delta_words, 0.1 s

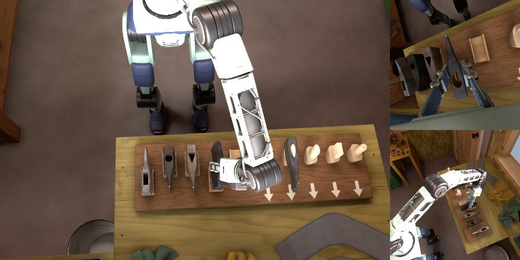R 74 1125 300, -29 91 31, 96 29 6, 30. Base. Camera 1262, 0 94 35, 100 0 0

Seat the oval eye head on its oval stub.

R left 2 up 13 near 1 tipright 2 close 30 B500500500
